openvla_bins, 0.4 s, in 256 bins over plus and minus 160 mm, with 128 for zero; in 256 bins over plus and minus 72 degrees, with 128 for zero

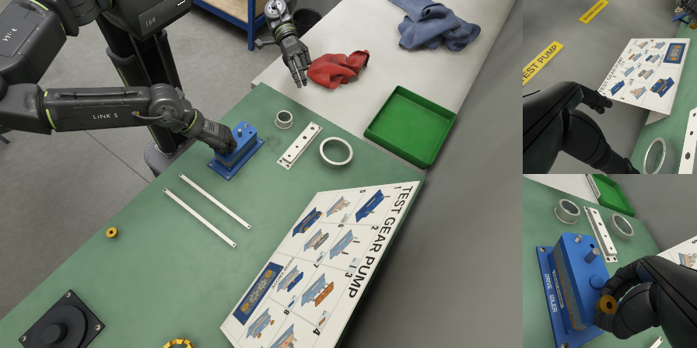R -110 -72 712, -4 46 89, 100 0 5, 17, tips 13 26 104, 20 55 105, 5 56 104, -8 35 48, -18 34 43. L 104 -259 736, 39 83 39, -2 -41 91, 80, tips 13 7 104, 20 -85 106, 5 -86 105, -9 -34 55, -19 -34 49. Base. Camera 690, 4 -47 -88

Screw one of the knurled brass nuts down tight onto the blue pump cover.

128 128 128 126 142 156 6 128 128 128 128 128 128 128 128 128 128 129 127 128 128 128 128 128 128 128 128 128 251 128 128 128 128 128 128 128 128 128 128 128 128 128 128 128 128 128 128
